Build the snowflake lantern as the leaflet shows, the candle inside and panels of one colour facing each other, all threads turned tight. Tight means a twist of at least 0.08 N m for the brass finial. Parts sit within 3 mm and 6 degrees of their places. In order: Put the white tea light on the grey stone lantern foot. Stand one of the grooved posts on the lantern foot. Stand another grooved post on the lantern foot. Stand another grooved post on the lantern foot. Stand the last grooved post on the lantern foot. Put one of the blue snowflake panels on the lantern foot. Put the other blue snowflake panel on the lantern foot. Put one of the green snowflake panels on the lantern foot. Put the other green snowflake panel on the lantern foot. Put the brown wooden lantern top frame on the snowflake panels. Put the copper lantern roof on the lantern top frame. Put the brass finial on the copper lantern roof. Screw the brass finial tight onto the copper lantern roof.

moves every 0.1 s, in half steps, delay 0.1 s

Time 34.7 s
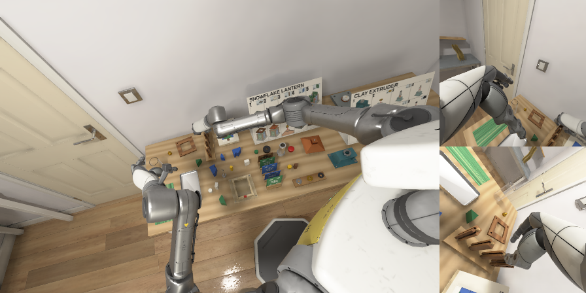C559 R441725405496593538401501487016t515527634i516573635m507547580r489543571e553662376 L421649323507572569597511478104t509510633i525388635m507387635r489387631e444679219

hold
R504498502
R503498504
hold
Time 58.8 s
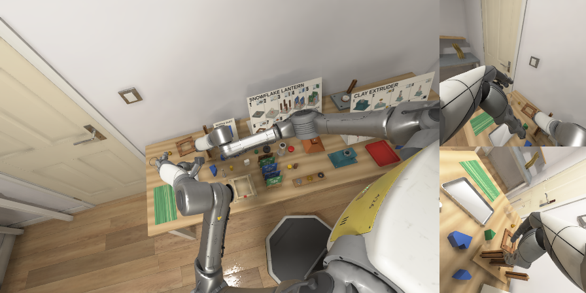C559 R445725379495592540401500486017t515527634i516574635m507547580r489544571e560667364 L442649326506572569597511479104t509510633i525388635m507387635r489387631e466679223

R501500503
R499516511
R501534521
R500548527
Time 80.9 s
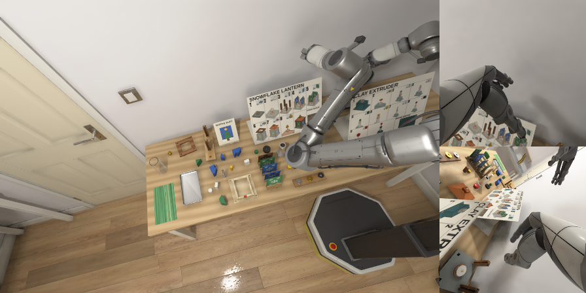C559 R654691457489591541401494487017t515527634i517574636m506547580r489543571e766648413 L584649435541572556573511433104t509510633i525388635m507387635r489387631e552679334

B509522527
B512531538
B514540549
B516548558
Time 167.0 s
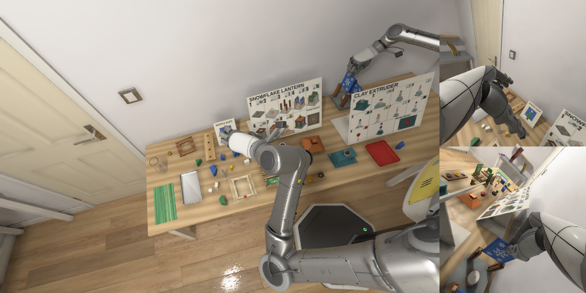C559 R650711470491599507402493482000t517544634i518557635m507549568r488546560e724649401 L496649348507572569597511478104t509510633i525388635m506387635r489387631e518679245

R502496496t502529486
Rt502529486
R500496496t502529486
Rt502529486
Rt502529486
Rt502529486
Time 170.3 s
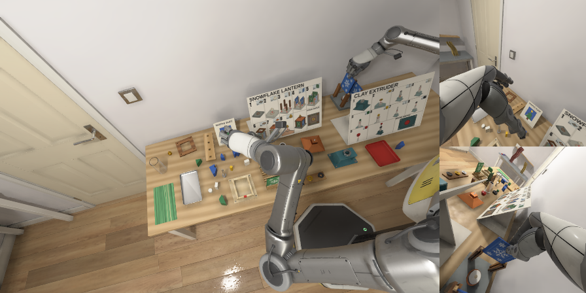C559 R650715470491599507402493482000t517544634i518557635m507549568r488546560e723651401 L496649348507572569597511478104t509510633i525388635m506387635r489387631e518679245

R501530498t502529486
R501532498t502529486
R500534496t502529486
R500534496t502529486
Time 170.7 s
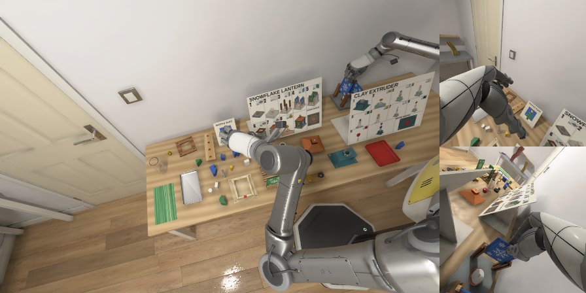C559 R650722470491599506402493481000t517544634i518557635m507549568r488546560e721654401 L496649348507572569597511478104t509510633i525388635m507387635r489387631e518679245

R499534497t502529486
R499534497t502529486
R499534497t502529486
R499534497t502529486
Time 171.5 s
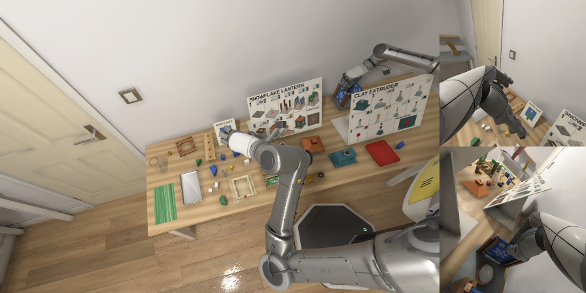C559 R650737470491599507402493481000t517544634i518557635m507549568r488546560e714662400 L496649348507572569597511478104t509510633i525388635m507387635r489387631e518679245

Rt502529486
Rt502529486
Rt502529486
Rt502529486
Rt501529486
Rt501515494i503484493
Rt500501500i500499500
Rt500499500i500501500
hold
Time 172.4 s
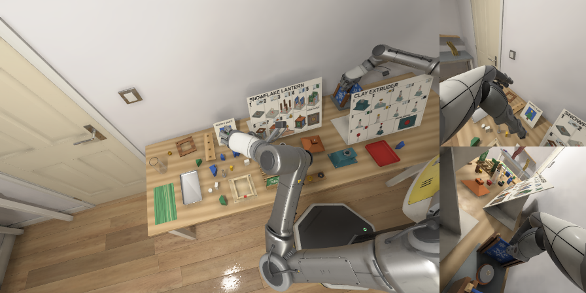C559 R650738470491599507402493482000t517543634i518558636m507549568r488546560e714662400 L496649348507572569597511478104t509510633i525388635m507387635r489387631e518679245

Rt500499499i500500499
Ri500501500
Rt499496500i499505500m500500501r500500501
Rt499494500i499507499m500500502r500498505
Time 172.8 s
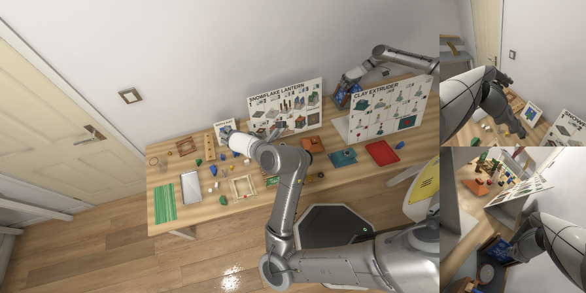C559 R650738470491599507402493482000t517541634i518559635m507549568r488546560e714662400 L496649348507572569597511478104t509510633i525388635m506387635r489387631e518679245

Ri499505500m500498507r501497507
Rt499498500m500498509r501497507
Rm500500505r501499506
Rm500501504r500500504
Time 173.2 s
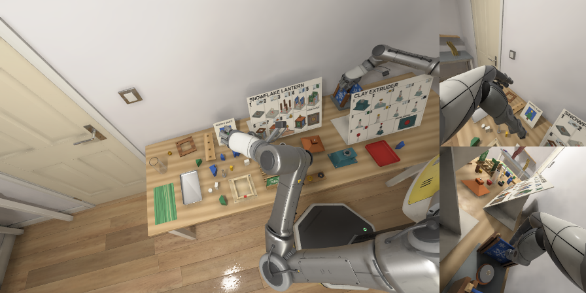C559 R650738470491599507402493482004t516536634i517566635m507547574r489543567e714662400 L496649348507572569597511478104t509510633i525388635m506387635r489387631e518679245

Rm500500502
Rm499500502r500500501
Rm499500502r500500501
R500484496
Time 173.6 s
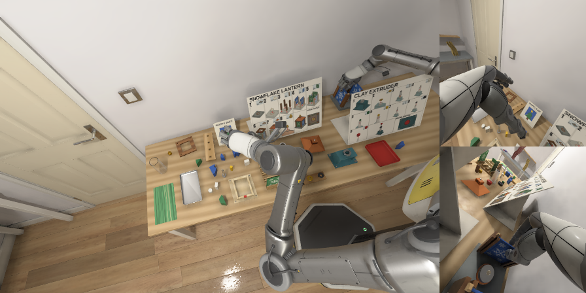C559 R650738470491599507402493482004t516536634i517565636m507547578r489543571e714662400 L496649348507572569597511478104t509510633i525388635m507387635r489387631e518679245

R502462496m500500502
R504440493
R506424487
R505414480
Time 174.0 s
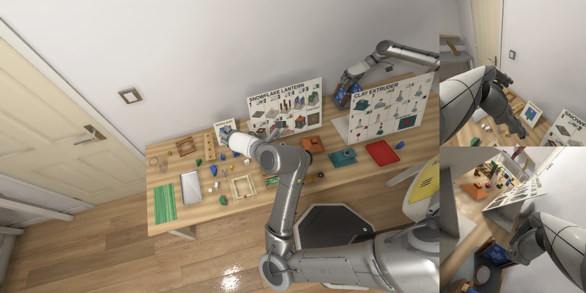C559 R650727469492599507402493482004t516536634i517565636m507548580r489543571e720657399 L496649348507572569597511478104t509510633i525388635m506387635r489387631e518679245

R507406472e548448497
R505400467
R506400465
R506402465
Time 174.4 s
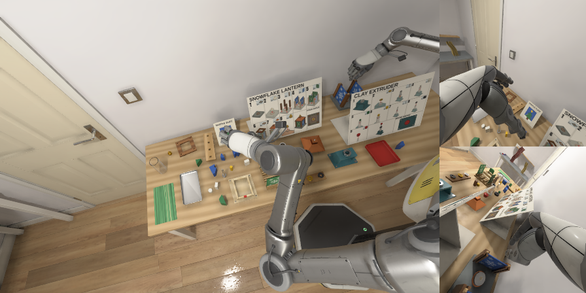C559 R652707463492599508402493482004t516536634i517565636m507548580r489543571e731646397 L496649348507572569597511478104t509510633i525388635m506387635r489387631e518679245

R505406467
R505420471
R505438478
R503462486
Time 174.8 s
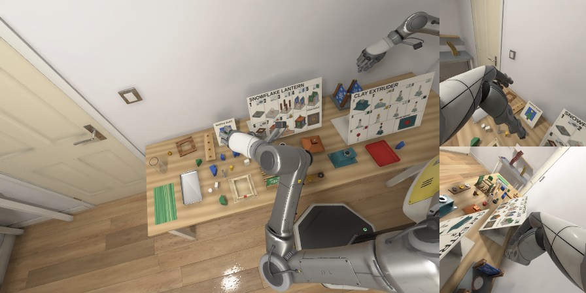C559 R653691458492599508402493482004t516536634i517565636m507548580r489543571e737637396 L496649348507572569597511478104t509510633i525388635m506387635r489387631e518679245

R502482492
hold
hold
hold
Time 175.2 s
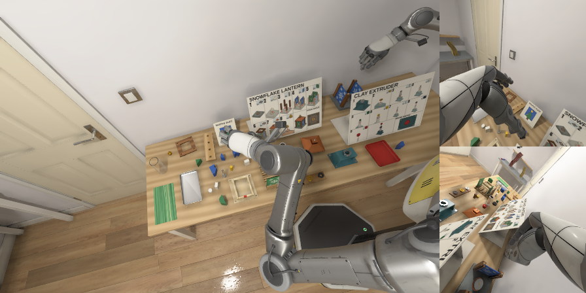C559 R653688457492599507402493482004t516536634i517565636m507548580r489543571e739634395 L496649348507572569597511478104t509510633i525388635m506387635r489387631e518679245

B500504497
B501514490
B503528480
B505542470
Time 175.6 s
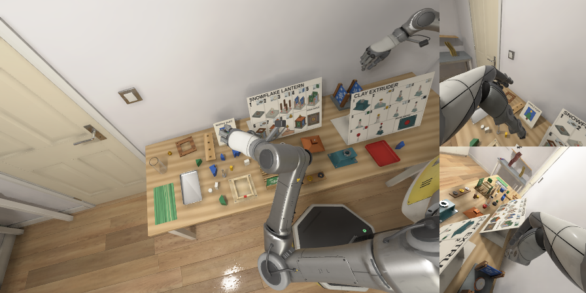C559 R655689453491599507402492484004t516536634i517565636m507548580r489543571e737634389 L495649350509573568596512475104t509510633i525388635m507387635r489387631e513679245

B507552462
B508558458
B508560457
B507556459
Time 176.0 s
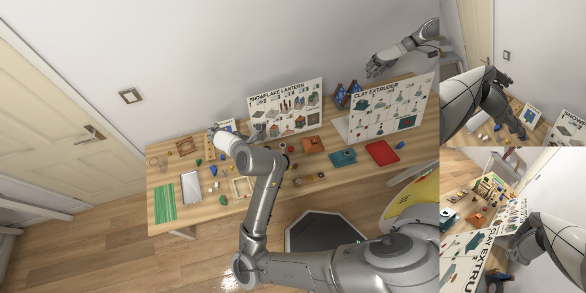C559 R654688438493599508400493495004t516536634i517565636m507548580r489543571e733634370 L484649351516572567593511465104t509510633i525388635m506387635r489387631e496679245

B506548464
B504538472
B503525482
hold
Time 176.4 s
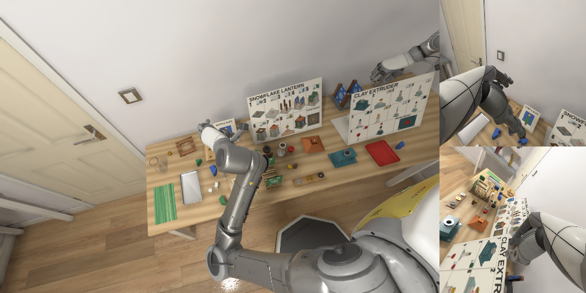C559 R654688425493599509400493504004t516536634i517565636m507548580r489543571e725635347 L477649355523572565589511456104t509510633i525388635m507387635r489387631e477679250

hold
hold
hold
hold
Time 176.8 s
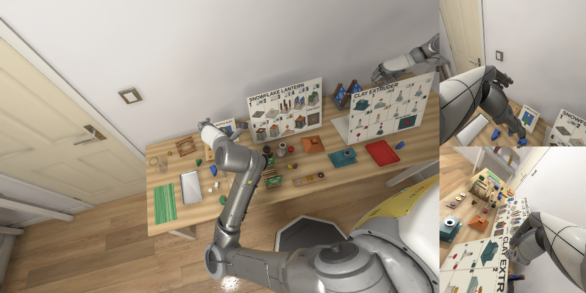C559 R656688425493599508400493505004t516536634i517565636m507548580r489543571e724635345 L478649356523572565589511456104t509510633i525388635m507387635r489387631e474679250

hold
R471502486496504498500
R449514477495506497500
R427522468491510496500
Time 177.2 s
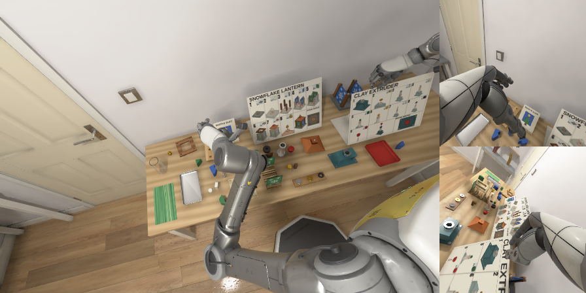C559 R651689423494600507400494507004t516536634i517565636m507548580r489543571e723635345 L477649356523572565589511456104t509510633i525388635m506387635r489387631e474679250

R410526461489512495500
R398526458488514496500
R395526456488514496500
R395526454488516496500
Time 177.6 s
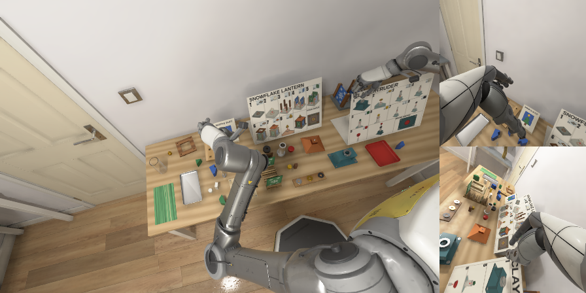C559 R630696414499600497402499517004t516536634i517565636m507548580r489543571e717641352 L477649356523572565589511456104t509510633i525388635m507387635r489387631e474679250

R398528453490518497500
R398528453492518498500
R398526453492518498500
R398526453492520498500
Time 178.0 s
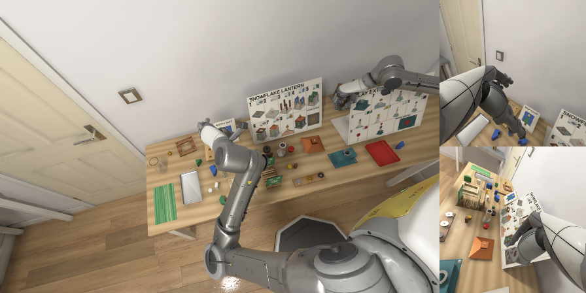C559 R611701406501600491404503528004t516536634i517565636m507548580r489543571e709650355 L477649356523572565589511456104t509510633i525388635m507387635r489387631e474679250

R398526453492522498500e423584506
R399526452494524499500
R399526452496526500500
R401526452497528501500
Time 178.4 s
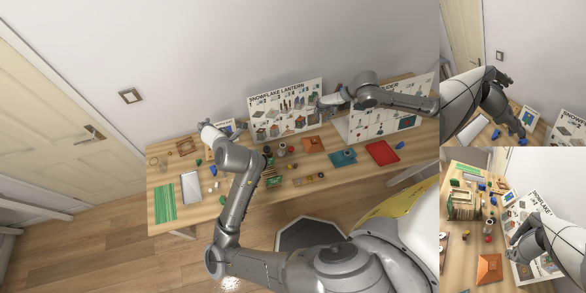C559 R586708395500599484412507546004t516536634i517565636m507548580r489543571e689671357 L477649356523572565589511456104t509510633i525388635m507387635r489387631e474679250

R402526451498528499500
R401526448501530498500
R403526449501534498500
R403524447503536499500
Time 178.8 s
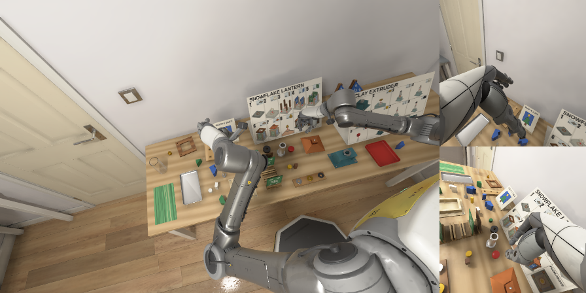C559 R565714385497599483425509565004t516536634i517565636m507548580r489543571e667686352 L477649356523572565589511456104t509510633i525388635m506387635r489387631e474679250

R406524446504538500500
R412524447507538499500
R420522451509538500500
R427520454510538498500
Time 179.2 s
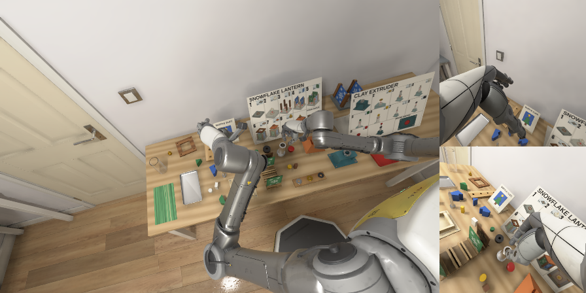C559 R547718376493599487443507582004t516536634i517565636m507548580r489543571e650694344 L477649356523572565589511456104t509510633i525388635m506387635r489387631e474679250

R432518457510538498500e412512465
R437516460512536499500e424500482
R445514463511534501500e427498477
R457510470509528500500e438500471
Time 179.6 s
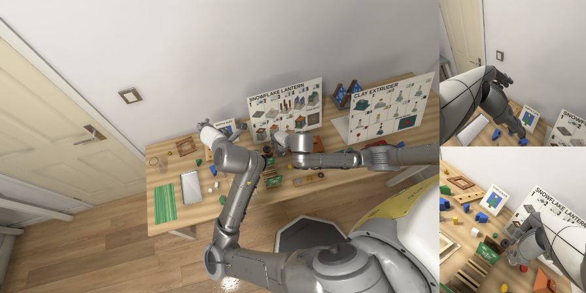C559 R532722367491600497467500594004t516536634i517565636m507548580r489543571e631697335 L477649356523572565589511456104t509510633i525388635m507387635r489387631e474679250

R469506478506520501500
R486504488504510500500
hold
hold
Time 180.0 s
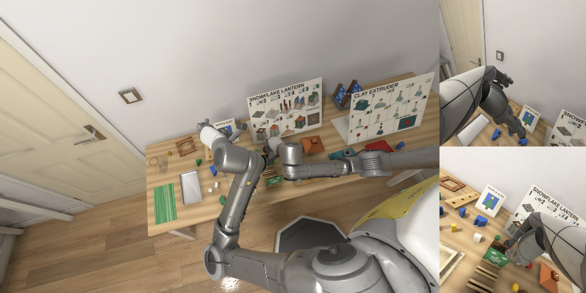C559 R526723364491600502479496598004t516536634i517565636m507548580r489543571e621697330 L476649356523572565589511456104t509510633i525388635m507387635r489387631e474679250

hold
hold
hold
hold
R506500501
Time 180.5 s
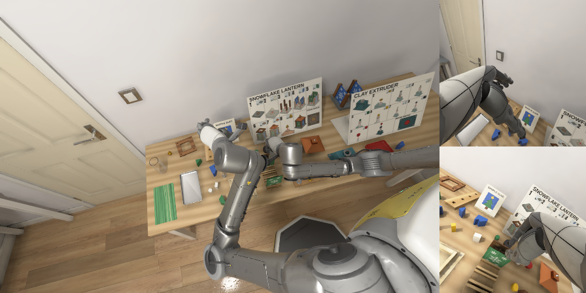C559 R526723364491600502479496598004t516536634i517565636m507548580r489543571e621697330 L477649356523572565589511456104t509510633i525388635m506387635r489387631e474679250

hold
hold
hold
hold
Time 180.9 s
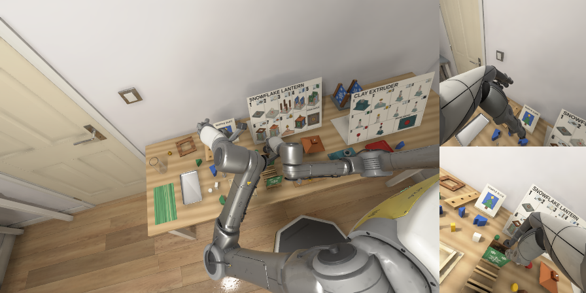C559 R527723364491600502479496598004t516536634i517565636m507548580r489543571e622697330 L477649356523572565589511456104t509510633i525388635m507387635r489387631e474679250

R500520500
R499542502
R499558502
R497560501499498502500
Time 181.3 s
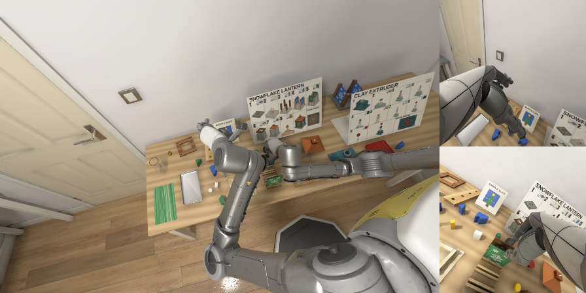C559 R526729364492600502479496598004t516536634i517565636m507548580r489543571e622698330 L477649356523572565589511456104t509510633i525388635m506387635r489387631e474679250

R499550502e504502502
R500536500e503500504
R503518499
R503504499
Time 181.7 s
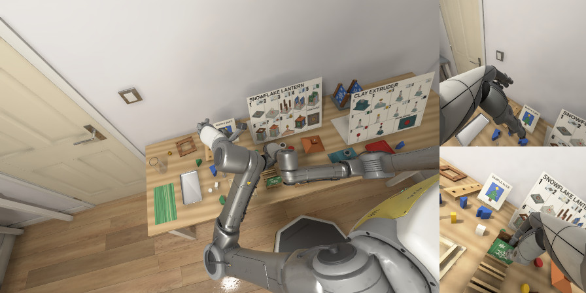C559 R526740364491600501478497598004t516536634i517565636m507548580r489543571e623698329 L477649356523572565589511456104t509510633i525388635m506387635r489387631e474679250

hold
Ri500498500
Rt500503501i500495500
Ri500495500
Rt501504500i501494500
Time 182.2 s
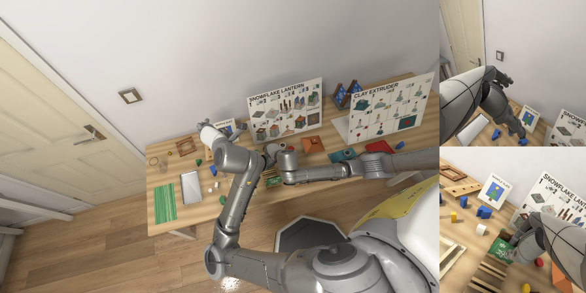C559 R526740364491600501478497598003t516537634i517563636m507548580r489543571e624699329 L477649356523572565589511456104t509510633i525388635m507387635r489387631e474679250

Rt501506500i501494500
Rt501506500i501495500
hold
Rt501510496i502487495m500499499r500500499
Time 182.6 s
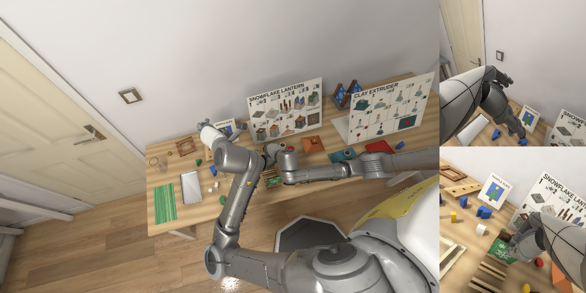C559 R526740364491600501478497598000t517541635i518558636m507548580r489543571e624699329 L477649356523572565589511456104t509510633i525388635m507387635r489387631e474679250

Rt502521490i504476489m500500496r500500497
Rt503530485i506468483
Rt504530485i506470484m500500497r500500497
R503494499t504530485m500500497r500500497
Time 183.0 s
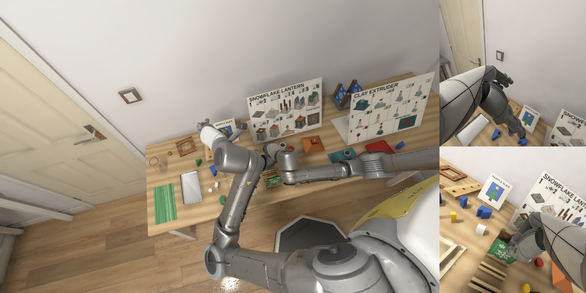C559 R526740365491600501478497598000t517542634i518555635m507547577r489543569e624699329 L477649356523572565589511456104t509510633i525388635m507387635r489387631e474679250

R503480499t504530486m500500497r500500497
R503462499t503530486m500500497r500500497
R503442499t503530486m500500497r500501497
R503424499t503530486m500500497r500501497e484492514
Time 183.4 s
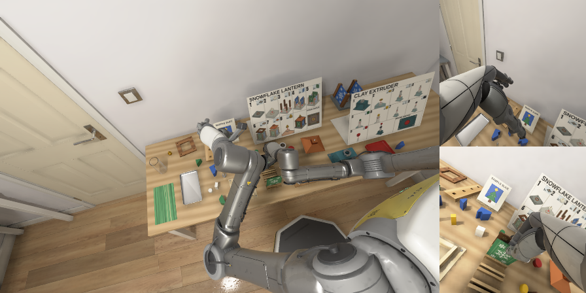C559 R526735365491600501478497598000t517543634i518555635m507547573r489544565e623698329 L477649356523572565589511456104t509510633i525388635m506387635r489387631e474679250

R501412498t503530486m500500497r500501497e478488518
R501410498t503530486m500500497e473486518
R503426499t503530486m500501497r500501498e473488513
R503446499t503530486e479490512
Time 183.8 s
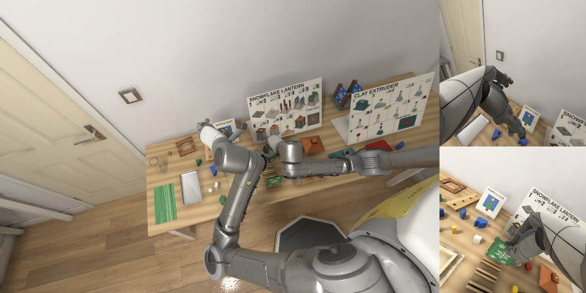C559 R526719364491600501478497598000t517543634i518555635m507548570r489545562e620697332 L477649356523572565589511456104t509510633i525388635m507387635r489387631e474679250

R503470499t503530486r500502499
Rt503530486
Rt503530486
Rt503530486
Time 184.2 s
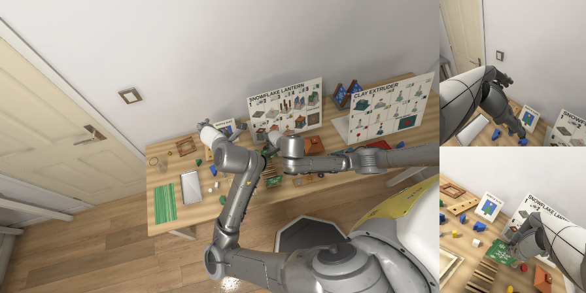C559 R526712364491600501478497598000t517543634i518555635m507549568r489547560e618696333 L477649356523572565589511456104t509510633i525388635m506387635r489387631e474679250

R506498501t503530486
R525494513498496499500t503530486
R549488527494490499500t503530486
R576482540489486499500t503530486e566498538
R593480551489482499500t503530486e587490555
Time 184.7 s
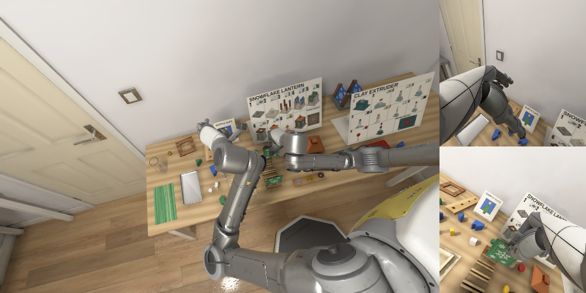C559 R532710368492600498474500596000t517543634i518555635m507549568r489547560e626696337 L476649356523572565589511456104t509510633i525388635m506387635r489387631e474679250

R599478557489480499500t503530486e597480565
R601476557488482496500t503530486e597474560
R598476558488484496500t503530486e590474548
R596476559490484497500t503530486e587474537
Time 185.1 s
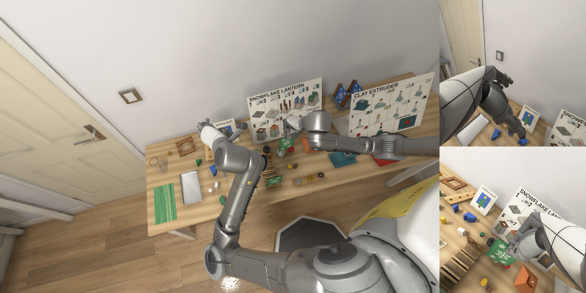C559 R550707378493599490462507592000t517543634i518555635m507549568r489547560e642693346 L477649356523572565589511456104t509510633i525388635m506387635r489387631e474679250

R595478561490488497500t503530486e583472531
R594478563490490497500t503530486
R595478565493492496500t503530486
R592480566496496496500t503530486
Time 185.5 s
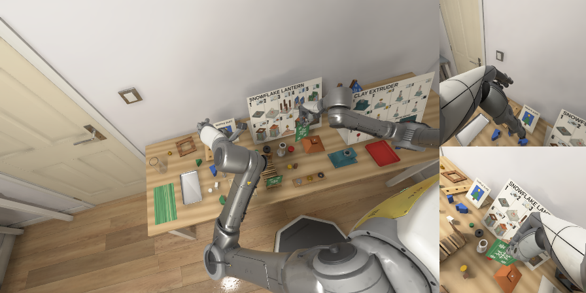C559 R570702391497598482454514587000t517543634i518555635m507549568r489547560e661687353 L477649356523572565589511456104t509510633i525388635m507387635r489387631e474679250

R588482569497500496500t503530486
R584482573498506495500t503530486
R579482578503512495500t503530486
R574484584505520494500t503530486
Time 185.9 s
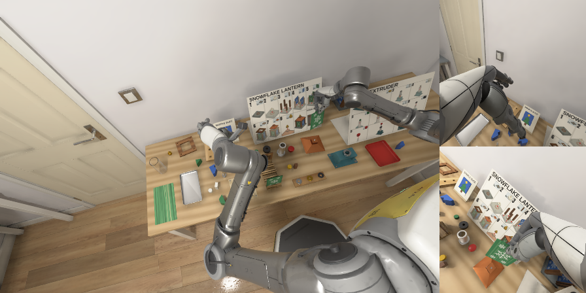C559 R589698406499598479454518587000t517543634i518555635m507549568r489547560e674679357 L477649356523572565589511456104t509510633i525388635m506387635r489387631e474679250

R568488588510528494500t503530486
R563490588513532493500t503530486
R564494586514530494500t503530486
R569496586515526496500t503530486
